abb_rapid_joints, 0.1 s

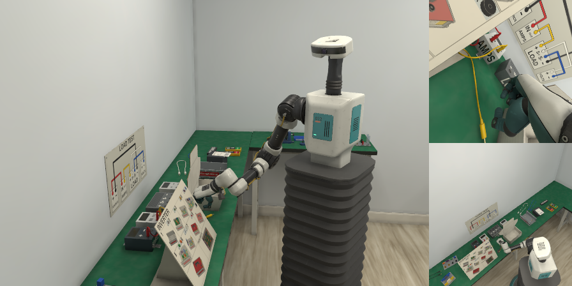R joints -20 29 104 -22 -77 62, 291 -491 68, -17 -30 -94, 62 -77 13, 11, tips 17 28 107, 18 65 108, 6 43 74, -10 40 67, -21 40 60. Torso joints 451. Base. Camera 1545 679 920, -72 -62 -30, -65 76 -1
MoveAbsJ [-19.5,28.6,104.4,-21.6,-76.7,61.7], vmax, fine, tool0;
g_MoveTo 11.0;
Set_thumb [17.1,28.3,106.8];
Set_index [17.7,65.2,107.8];
Set_middle [6.4,43.5,74.3];
Set_ring [-9.8,40.1,66.6];
Set_little [-21.2,39.5,59.7];
Set_torso [450.6];
Set_base [0.0,0.0,0.0];

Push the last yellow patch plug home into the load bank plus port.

MoveAbsJ [-19.2,28.9,105.9,-19.1,-83.8,69.5], vmax, fine, tool0;
g_MoveTo 11.3;
Set_thumb [17.2,28.1,106.9];
Set_index [17.7,65.3,107.8];
Set_middle [6.3,43.5,74.5];
Set_ring [-10.0,40.1,66.3];
Set_little [-21.0,39.6,59.7];
